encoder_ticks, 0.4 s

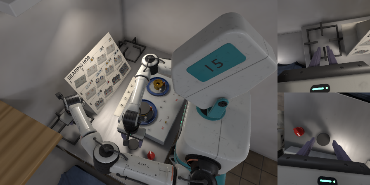R joints 85 3 -96 98 -96 85 8, 352 63 41, 0 0 -100, 100 -5 0, 77. L joints 94 7 -105 48 -89 65 -146, 690 75 95, 34 -5 -94, -15 -99 0, 24. Torso joints 384. Base. Camera 184 416 1032, 20 -55 -81, -94 -33 -1
3013,2081,960,3159,956,3012,2139,77,3116,2131,858,2592,1041,2791,385,24,384,0,0,2048

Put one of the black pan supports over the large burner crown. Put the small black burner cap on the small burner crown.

2997,2080,945,3157,938,2999,2147,77,3096,2127,852,2586,1032,2771,389,24,384,0,0,2048
